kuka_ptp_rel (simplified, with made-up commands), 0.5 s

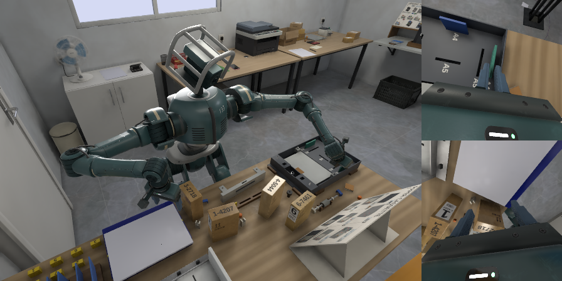R joints 110 79 -99 127 -72 95 -82, 316 -296 965, -11 11 -99, -75 -66 1, 82. L joints 85 69 -103 88 50 -89 -64, 455 573 854, 0 67 -74, 100 0 0, 13. Torso joints 339. Base. Camera 871 -421 1673, -69 39 -61, 50 86 -2

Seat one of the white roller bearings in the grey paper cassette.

R: PTP_REL {A1 -11.76, A2 -11.54, A3 -2.64, A4 -19.39, A5 11.64, A6 -8.18, A7 -12.16}
R: GRIP(35.3)
L: PTP_REL {A1 6.21, A2 8.24, A3 8.07, A4 20.28, A5 15.23, A6 -11.52, A7 -3.89}
